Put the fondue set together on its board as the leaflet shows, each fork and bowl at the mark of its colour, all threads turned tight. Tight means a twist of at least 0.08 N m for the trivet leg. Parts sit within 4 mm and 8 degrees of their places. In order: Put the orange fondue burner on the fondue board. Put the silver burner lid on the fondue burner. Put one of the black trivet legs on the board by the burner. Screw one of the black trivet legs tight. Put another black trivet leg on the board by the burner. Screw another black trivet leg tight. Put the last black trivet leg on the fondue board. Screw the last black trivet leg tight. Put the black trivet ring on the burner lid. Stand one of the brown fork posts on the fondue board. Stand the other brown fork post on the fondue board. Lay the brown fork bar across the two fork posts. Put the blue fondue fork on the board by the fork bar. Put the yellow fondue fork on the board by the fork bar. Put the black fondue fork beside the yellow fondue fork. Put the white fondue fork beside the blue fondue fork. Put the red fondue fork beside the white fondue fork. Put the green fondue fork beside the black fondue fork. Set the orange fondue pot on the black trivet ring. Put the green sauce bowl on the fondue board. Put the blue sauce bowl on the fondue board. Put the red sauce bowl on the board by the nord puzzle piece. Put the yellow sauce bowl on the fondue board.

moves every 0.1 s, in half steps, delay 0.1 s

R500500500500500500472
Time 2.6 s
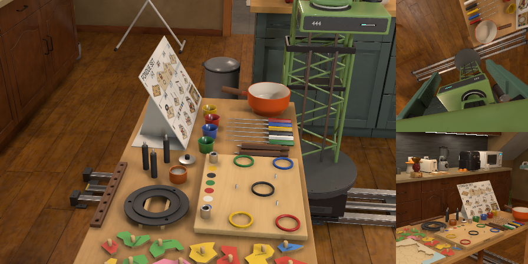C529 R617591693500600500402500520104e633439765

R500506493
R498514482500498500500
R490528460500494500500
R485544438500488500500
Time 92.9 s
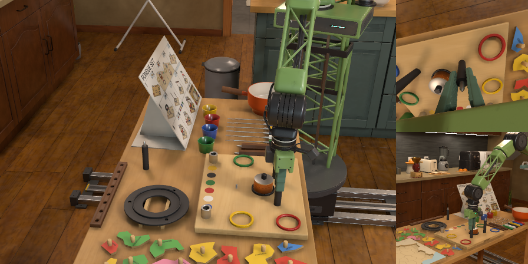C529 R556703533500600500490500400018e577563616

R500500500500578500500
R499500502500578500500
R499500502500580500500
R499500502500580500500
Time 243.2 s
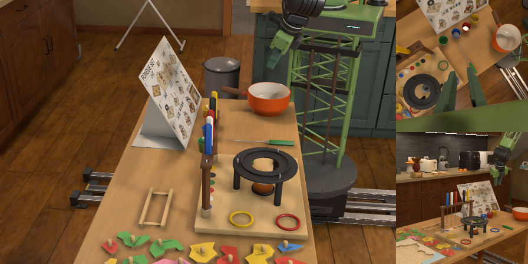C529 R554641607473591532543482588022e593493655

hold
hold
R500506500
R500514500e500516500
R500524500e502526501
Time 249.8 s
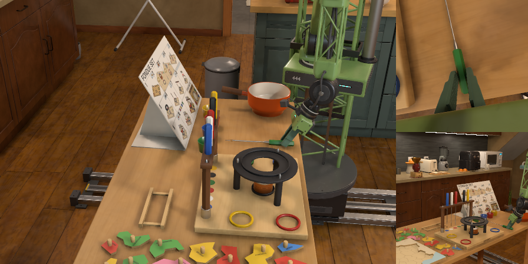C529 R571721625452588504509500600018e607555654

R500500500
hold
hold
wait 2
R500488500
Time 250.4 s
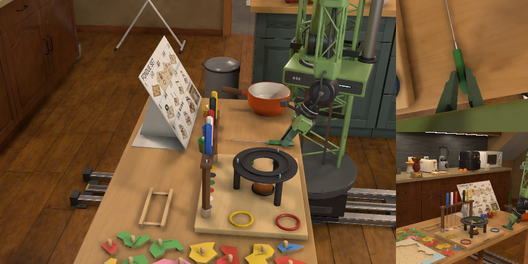C529 R571721625452588504509500600017e607555654

R499474497498502499500
R494454487494502501500
R486440474491504503500
R463422464488512504500
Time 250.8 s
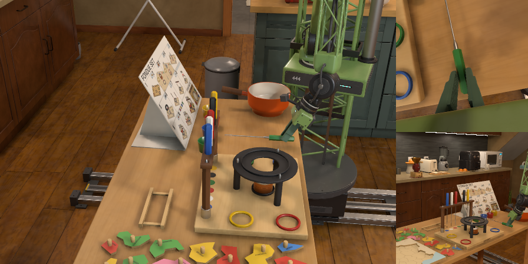C529 R570714623451587502510503599017e608551658

R438412460487522506500
R416408472490532505500
R406408491493538503500
R403408511498544496500
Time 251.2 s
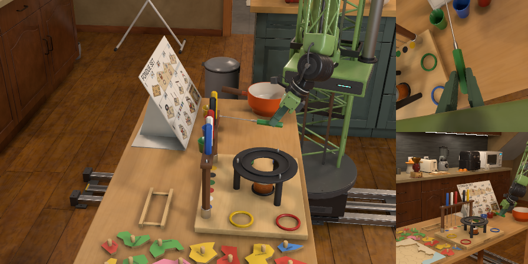C529 R555695617449586505529511595017e604542669

R409412522500548488500
R427422522500546481500
R443430518500544474500
R455434507497540467500
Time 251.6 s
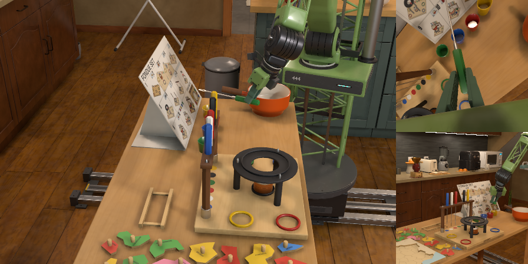C529 R537676621464591520560507580017e592536681

R465432487492534461500
R473428471486530455500
R477422447478524450500
R476414427470518450500
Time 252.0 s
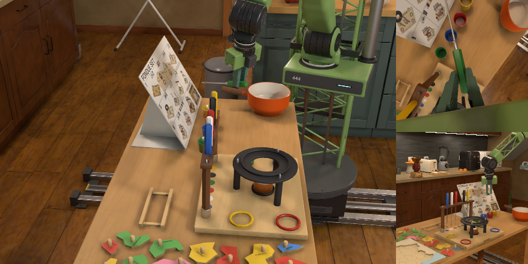C529 R530661617498598518578490562017e581534688

R473408413464512453500
R468406406459506457500
R463402402456500462500
R460402400455496466500
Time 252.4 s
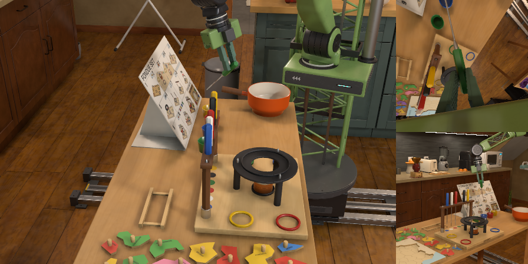C529 R524640598532594490577480561017e569538691

R456402402454492472500
R453404403453492477500
R455410404451490480500
R456422405450488482500
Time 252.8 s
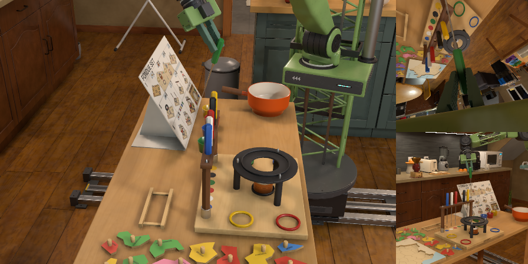C529 R514617577551578463569489571017e557546688

R470450414455486481500
R487482425462484478500
R507522445475486477500
R520552465488490478500
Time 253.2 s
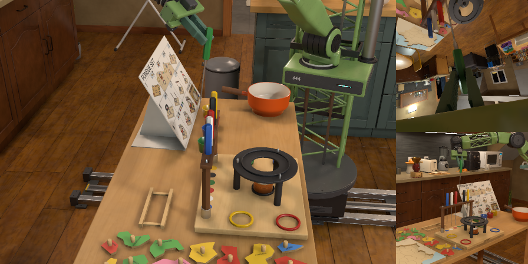C529 R508608560565556449560503580017e545560679

R523554484496494483500
R513540494
R504520500
hold
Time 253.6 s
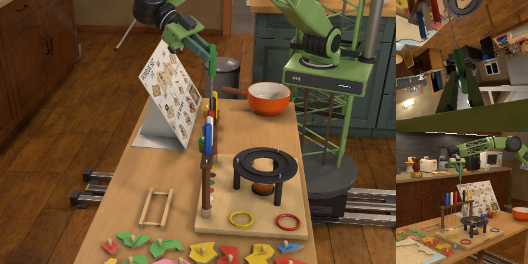C529 R512617557572547450557500582017e541567674

R500504500
hold
hold
R500512500502500501500
R499522502
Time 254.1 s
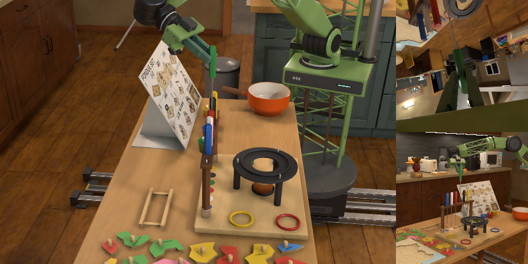C529 R512618557572548450557500582017e541568674

R500530500502500501500
R500534500
R500552500
R500570500
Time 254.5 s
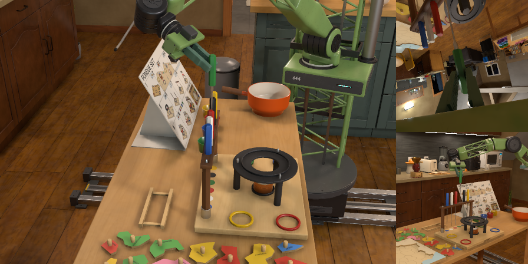C529 R512625557572549450557500582017e541569673

R500586500
R500594500
R500594500
R500584500
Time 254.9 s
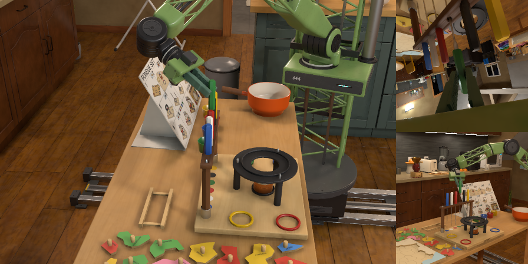C529 R512645557572549450557500582017e538574671

R500564500
R500546500
R499528502
R499518502
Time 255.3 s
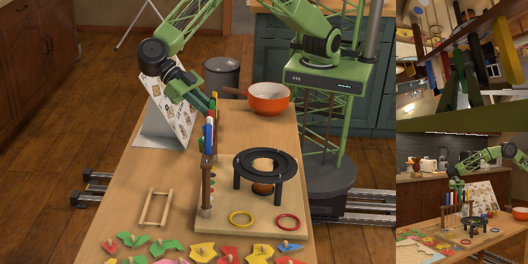C529 R512658557572549450557500582017e536579668

R500512500
hold
hold
hold
R500500500500500500510
